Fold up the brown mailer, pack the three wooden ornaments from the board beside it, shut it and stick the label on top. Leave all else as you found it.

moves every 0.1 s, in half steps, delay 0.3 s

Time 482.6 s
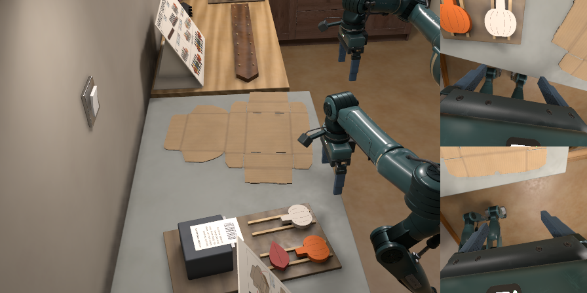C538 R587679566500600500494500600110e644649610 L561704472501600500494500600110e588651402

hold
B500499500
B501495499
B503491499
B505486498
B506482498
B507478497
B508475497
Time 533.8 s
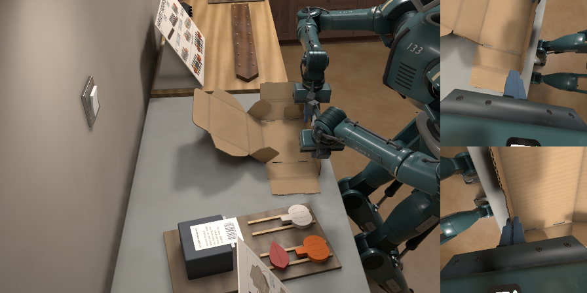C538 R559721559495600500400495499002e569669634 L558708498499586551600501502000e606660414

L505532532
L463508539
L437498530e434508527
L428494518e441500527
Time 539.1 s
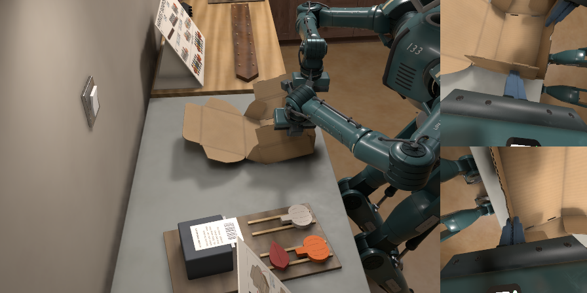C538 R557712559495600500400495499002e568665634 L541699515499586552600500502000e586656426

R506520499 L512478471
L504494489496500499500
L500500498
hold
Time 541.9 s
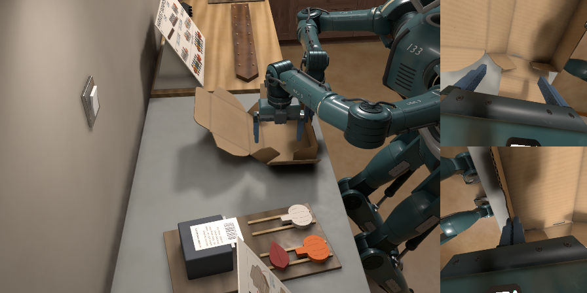C538 R559721558495600500400495499002e569670634 L531705514500600500600500501110e569647449

L522510505500500500487
L526498507e505490493
L524496507500500500476
L520500508
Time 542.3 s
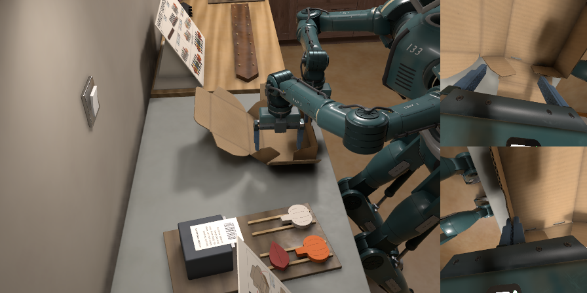C538 R559721558495600500400495499002e569670634 L532712514500600500600500500110e569650449

L518504508500500500479
L516508509
L516510509500500500480
L518514506
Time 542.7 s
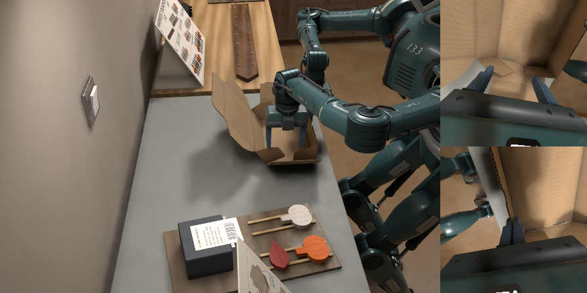C538 R559721559495600500400495499002e569669634 L537712516500600500600500500078e569649448

L517516502500500498490
L511516504
L505514505
hold
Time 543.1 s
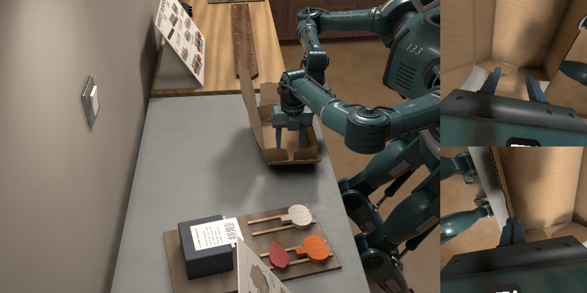C538 R559721559495600500400495499002e569669634 L541714517499600500600501500049e569650448

L500512500
hold
hold
R498500500500500498521
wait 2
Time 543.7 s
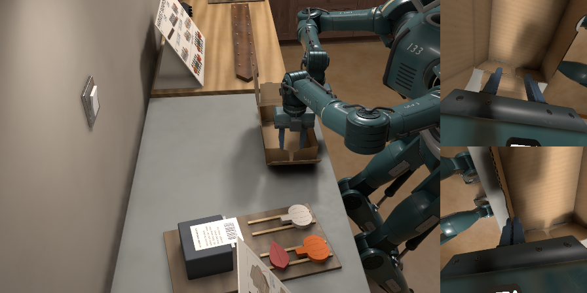C538 R559721559495600500400495499002e569669634 L542715518499600500600501501048e569650448

hold
hold
hold
R500478500
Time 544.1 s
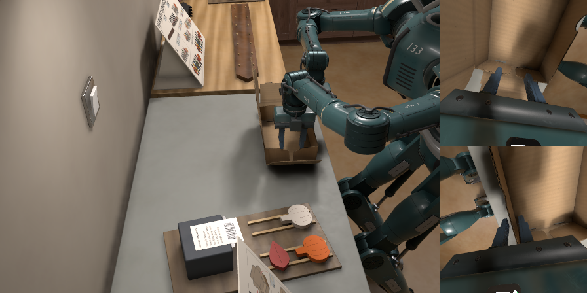C538 R559721559495600500400495499023e569669634 L542715518499600500600501500048e569650448

R502434500
R501408506498502500500
R499408515498508498500
R495430526494516493500
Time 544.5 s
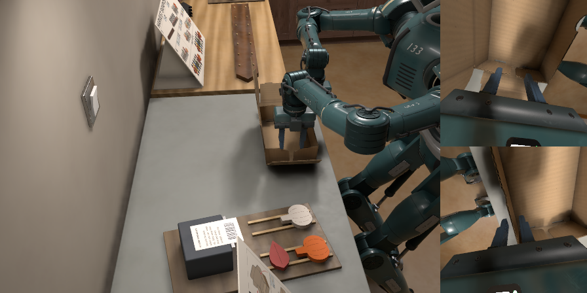C538 R559717559496600500400496499023e569669634 L542715518499600500600501500048e569650448

R490462537492524490500
R486484548491530488500e532494554
R485492551489532488500
R486492548489532488500
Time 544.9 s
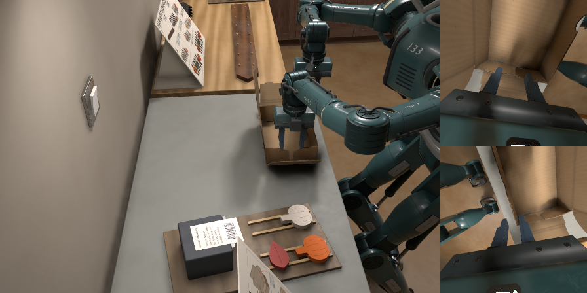C538 R559699563498600496400498508023e569660637 L542715518499600500600501500048e569650448

R486492548489532488500
R484492549489532488500
R484490549489532488500
R486492546489532488500
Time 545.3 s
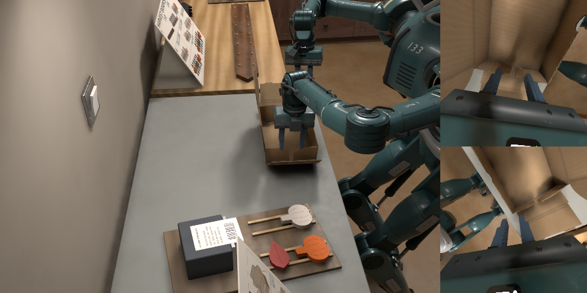C538 R556697574505599487406509532023e577660649 L542715518499600500600501500048e569650448

R483494545489530488500
R483496543491530488500
R482500541491532488500
R482502541489532488500
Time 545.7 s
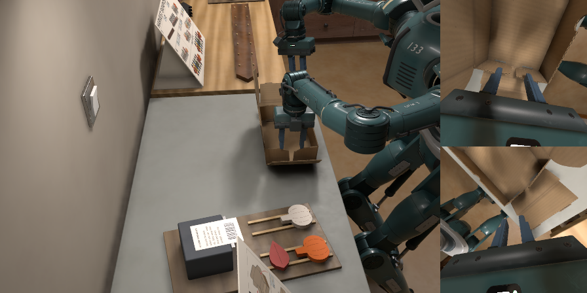C538 R553695584509597476417521552023e586661658 L542715518499600500600501500048e569650448

R482504539489532488500
R481506535490532490500
R481510533490530490500
R481510533489530488500
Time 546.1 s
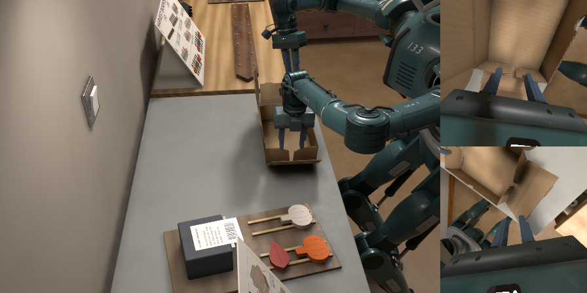C538 R549694594511593466435533568023e594661663 L542715518499600500600501500048e569650448

R480512531489532488500
R480516529489532488500
R482520529489532488500
R484526528490532490503
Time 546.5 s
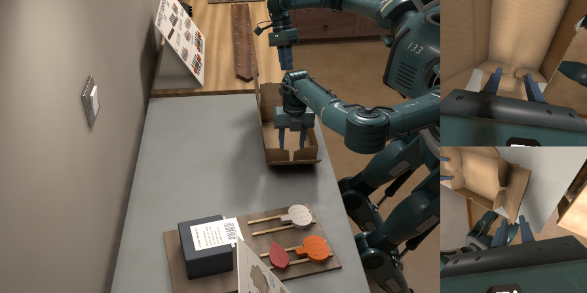C538 R545696601510589455456544578023e600663667 L542715518500600500600500500048e569650448

R487536523490532490500
R491552516489530488504
R494568511489530488500
R497560507492524492500
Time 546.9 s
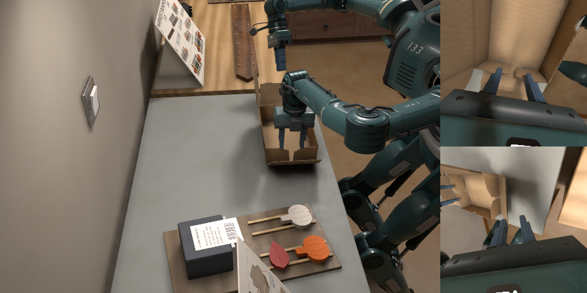C538 R541701607505584446480554582026e605664670 L542715518500600500600501500048e569650448

R500528502497512497500
R500506500
R498500500500500500500
hold
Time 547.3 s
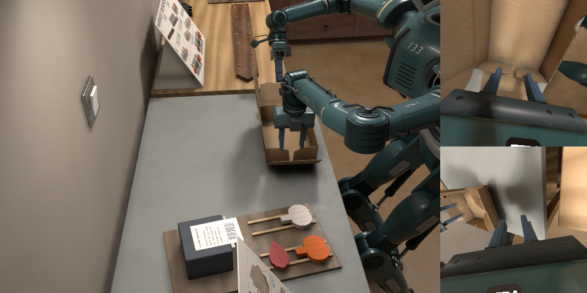C538 R540713610500580440500560580030e610667671 L542715518500600499600500500048e569650448

hold
hold
hold
R498502498
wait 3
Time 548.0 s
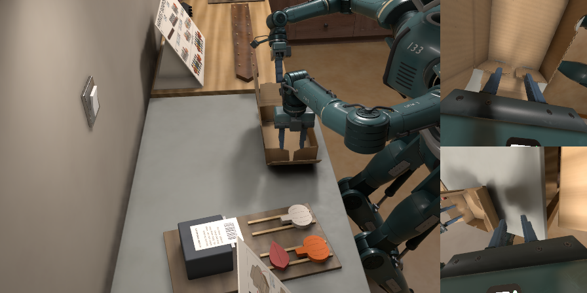C538 R540713610500580440501560580030e610667671 L542715518500600500600500500048e569650448

R497512476
R494516452500498500500e475508489
R495496448502498500500e473500490
R496468454504500499508e476492491
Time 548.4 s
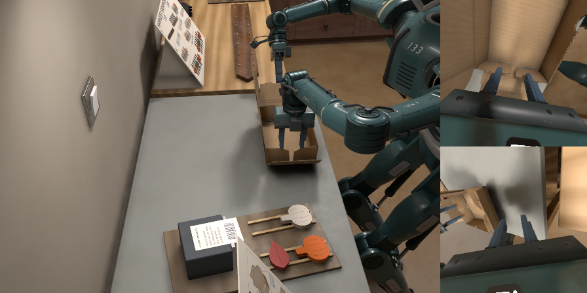C538 R540714609500580440501560580030e610667671 L542715518499600500600501500048e569650448

R498458455508500500500
R498462455515500501510
R497468451516500500500
R497474447518500500505
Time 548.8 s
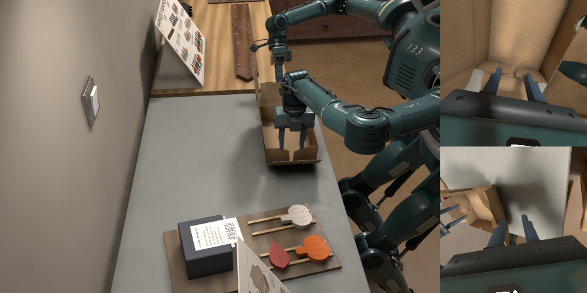C538 R539711598501581441500559581038e605667669 L542715518499600499600501500048e569651448

R498480445520500500500
R498486445520500500506
R499494449524500499500
R499498457529500500507
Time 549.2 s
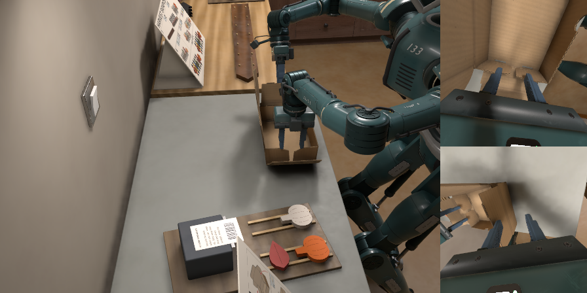C538 R539704587500588453500547588049e596665664 L542715518499600499600501500048e569651448

R499502466531498501500
R497506470533498501506
R498516472533500499500
R498524472529500500503
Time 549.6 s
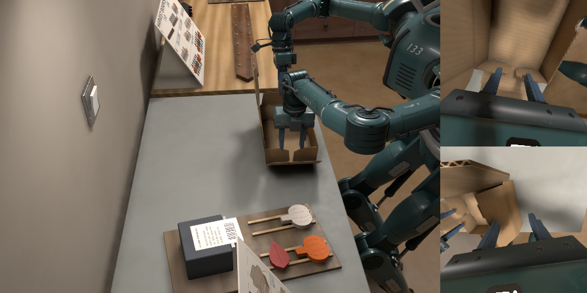C538 R539703577500596472500528596061e583662655 L542715518499600499600501500048e569651448

R499532476520500500500e470492455
R500538482512500499496e481502467
R500542492506498499500
R500544500502498500489
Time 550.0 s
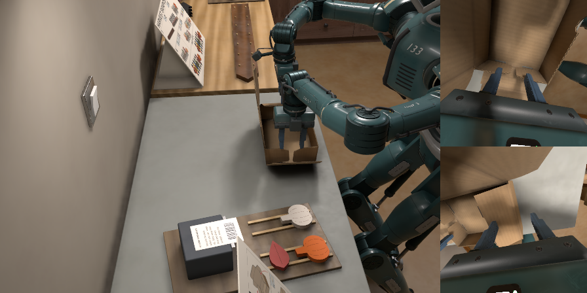C538 R539706571500600495500505600070e572659642 L542715518499600500600501500048e569651448

R500538502
R500530502500500500488
R501526506
R500522508502500498487
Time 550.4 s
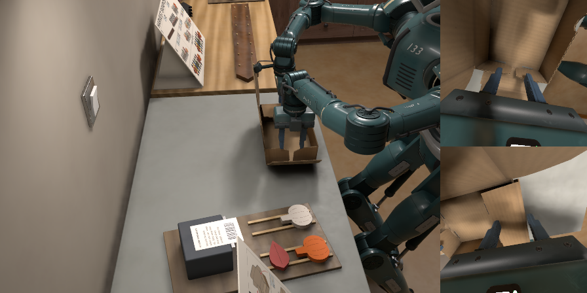C538 R539715569500600499499501600056e570661638 L542715518500600500600500500048e569651448

R500518508
R499518506500500500495
R501522504
R500528502
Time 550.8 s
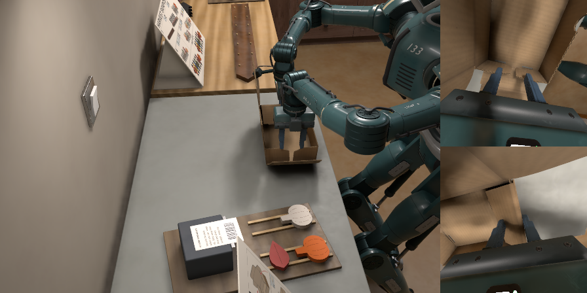C538 R539719570500600500499500600035e570664639 L542715518500600500600500500047e569651448

R500530500
R500526500500500498491
R498516502
R498506502500500500490
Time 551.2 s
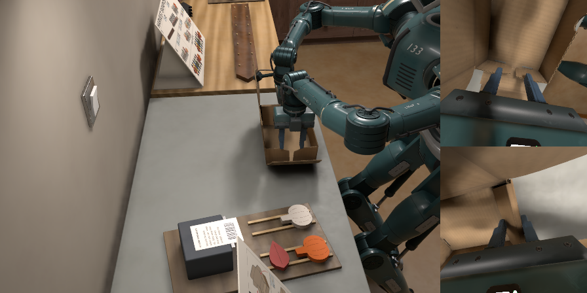C538 R539723570500600499499501600032e571666639 L542715518500600500600500500048e569651449

R499504504
R499502506502500500490
R500500508502500500490
R500498508504502499490
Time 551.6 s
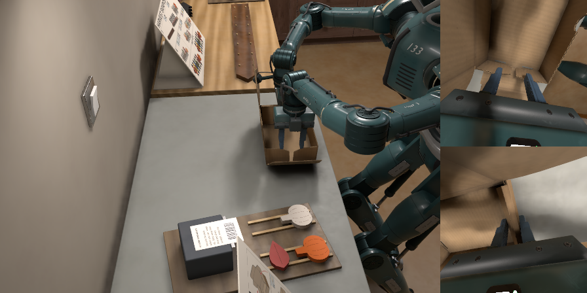C538 R539725571500600499499501600023e571667639 L542715518500600500600500500048e569651449

R499498504504502499491
R498500502504500499492
R498500500502500500493
R500500498502500500495
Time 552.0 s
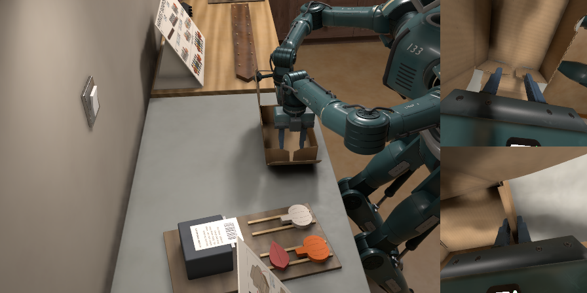C538 R539724572500600498500502600014e572667641 L542715518500600500600500500048e569651448

hold
hold
R500500498500500500508
hold
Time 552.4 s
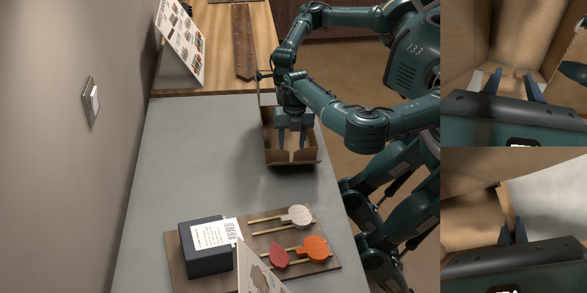C538 R539724572500600500499500600009e572666640 L542715518500600500600500500048e569651449

R500504498
R500510498
R500514498
R500518498
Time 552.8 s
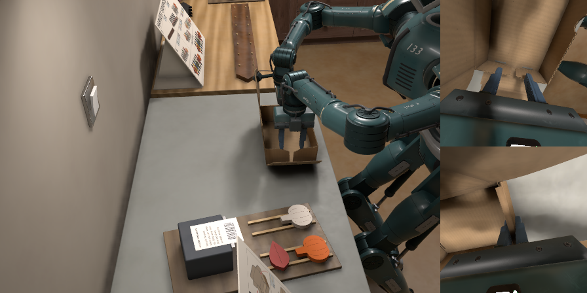C538 R539724572500600500499500600009e572666640 L542715518500600500600500500048e569651448

R500520498
R500522498498502498510
L500510500
R498508500500500500500
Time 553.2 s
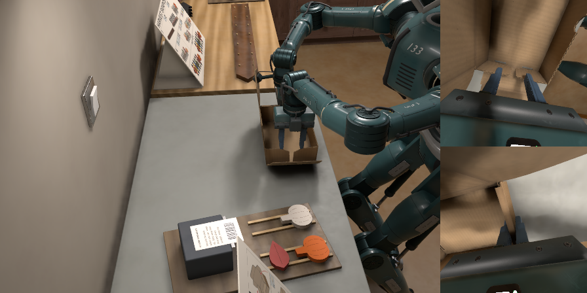C538 R539725572500600500499500600010e572667640 L542715518500600500600501500048e569651449

hold
R500494500
R498466500e496476499
R498436500
R498424500
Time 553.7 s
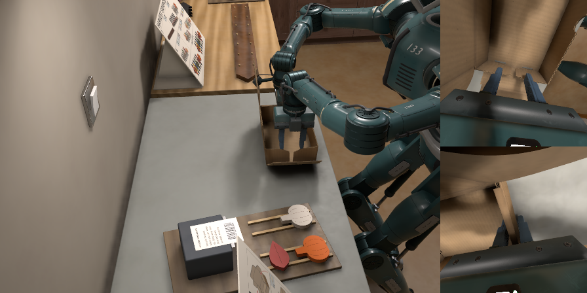C538 R539728572500600500500500600020e572668640 L542715518500600500600500500047e569651449

R499428496
R498458482
R499492469
R499512478
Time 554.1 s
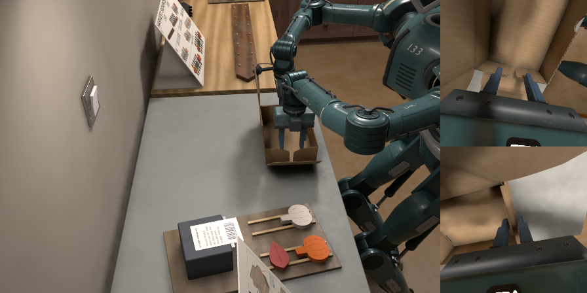C538 R539716572500600499500501600020e572662641 L542715518500600499600500500047e569651449

R498520492
R500524498
R500522498
R500518498
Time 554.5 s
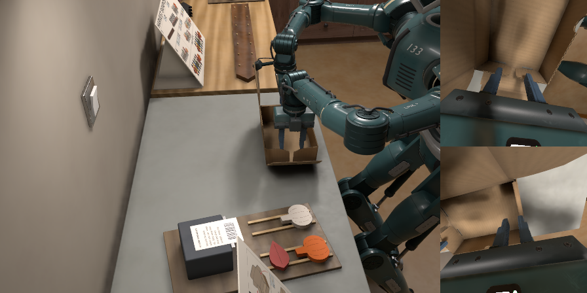C538 R539711568500600500500500600020e569660637 L542715518500600500600500500047e569651449

hold
hold
R500518500
hold
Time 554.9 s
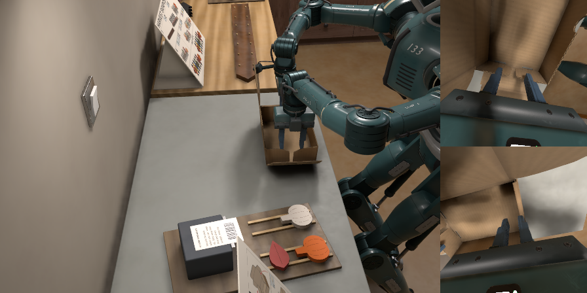C538 R539713567500600500500500600020e569661637 L542715518500600500600500500047e569651449

R500520500
R500522500
hold
hold
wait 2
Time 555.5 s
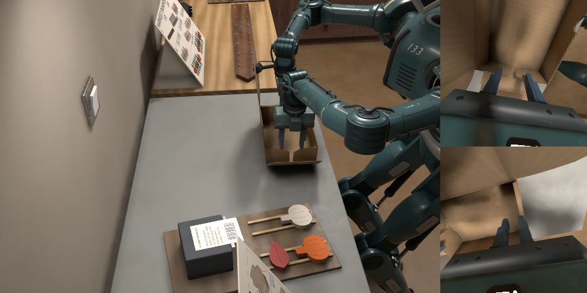C538 R539713567500600500500500600020e569661637 L542715518500600500600500500047e569651449

R500516500 L503474493503494497500
R500512500 L507442484505486495500
R500510500 L507442478508478492500
L510464473510472490500e525484464
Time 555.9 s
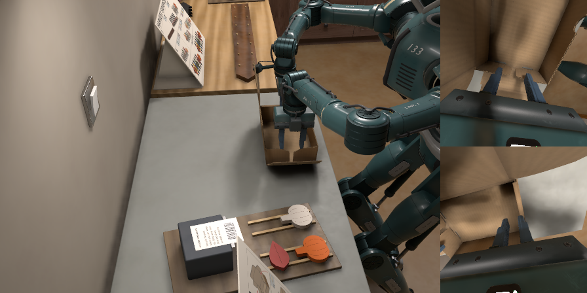C538 R539713567500600500500500600020e569661637 L542715518500600500600500500047e569651449

L510478469510468490500
L510480469512468489500
L510482469512470489500
L512482469510470490500
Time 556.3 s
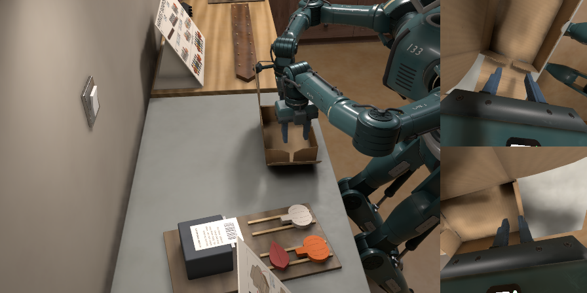C538 R539713567500600500500500600020e569661637 L544705513505600506599494516049e573647442

L510482471510468490500
L508484470510468490500
L506488470512470489500
L504490471512470489500
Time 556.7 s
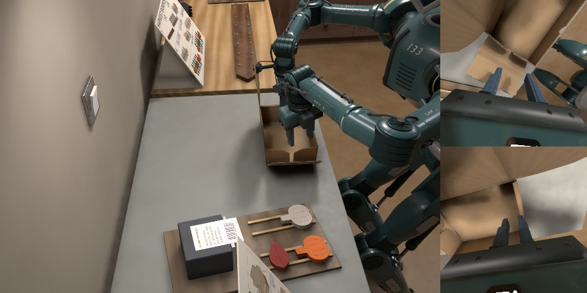C538 R539713567500600500500500600020e569661637 L547700507510598516591485538049e580647433

L499492469510468488500
L497494468510468488500
L495498468510470490500
L491500469510470492500e534500476
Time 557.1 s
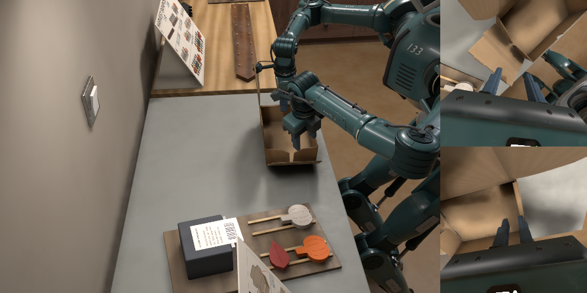C538 R539713567500600500500500600020e569661637 L549697500512596527578474557049e587649426

L487504470512468489500
L485508469510468490500
L484512467510470490500
L482514467510470490500
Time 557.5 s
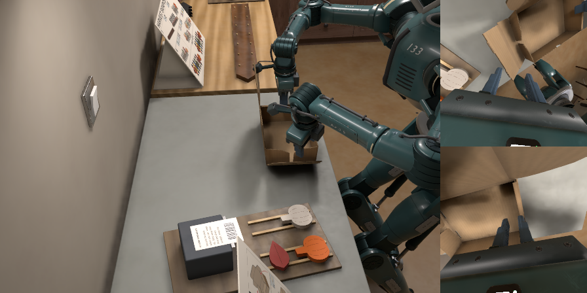C538 R539713567500600500500500600020e569661637 L548696493512592537559463571049e594650420

L481518469510470490500
L481522471510468490493
L484532475512468489500
L489542480510470492488
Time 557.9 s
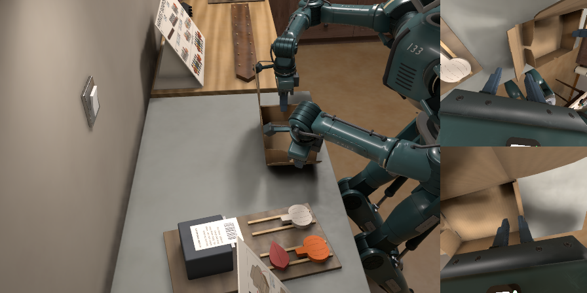C538 R539713567500600500500500600020e569661637 L544698486510588547537453580049e600652417

L495560485510470492500
L498568490510472490500
L499546494505482495500
hold
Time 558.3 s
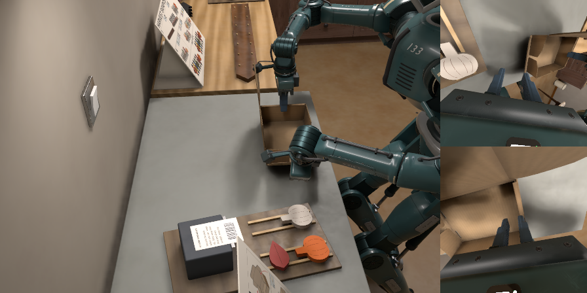C538 R539713567500600500500500600020e569661637 L541705481504583556514444582033e605656414

L498500500500498500500
hold
L498502502
L503506516
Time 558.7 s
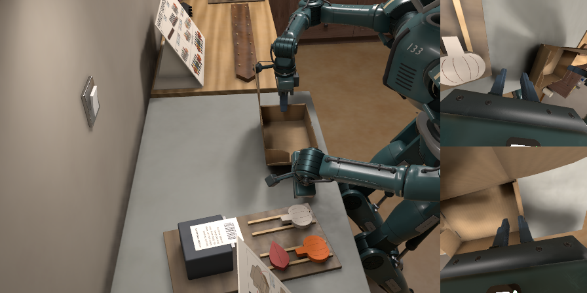C538 R539713567500600500500500600020e569661637 L541714480499580560500440580030e607659413

L506508529
L507510533
L507508533e489496505
L504488538e487488505
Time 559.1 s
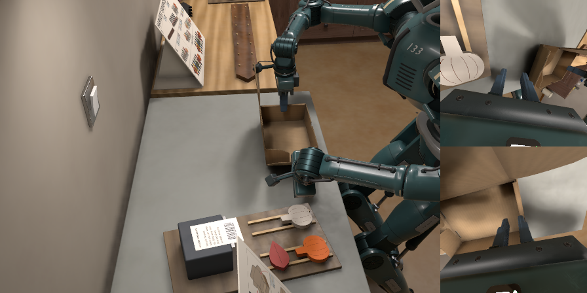C538 R539713567500600500500500600020e569661637 L541714481499580560499440580030e607659413

L499466543496500501509
L498460546490500500500
L498462548485500499511
L497468550484500500500
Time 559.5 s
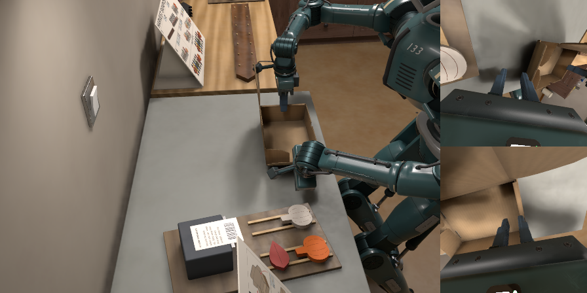C538 R539713567500600500500500600020e569661637 L543714489499580560499440580030e605658415

L498474554482500500505
L498482556481500498500
L498488556479500498506
L499494549475500499500
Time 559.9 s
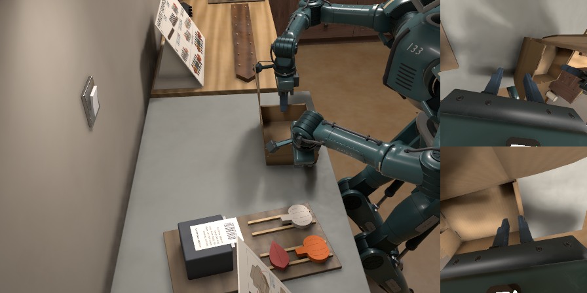C538 R539713567500600500500500600020e569661637 L543706499499586551499449586044e597654419

L499498541473500500507e449462554
L500502535469500501500e450462560
L499506531467500499506e451472564
L499514531469502499500e453480568
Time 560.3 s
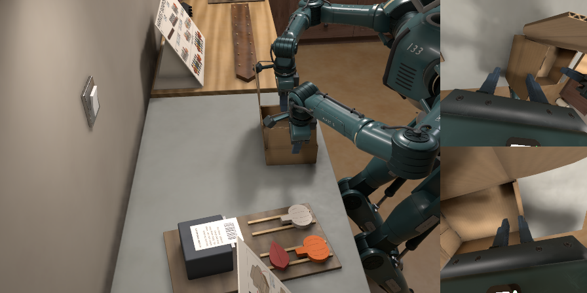C538 R539713567500600500500500600020e569661637 L542704510499594535499465594055e584648429

L499522531473502500503e459484566
L499532525479500498500e469494554
L500538518487500499497
L500544508494500499500
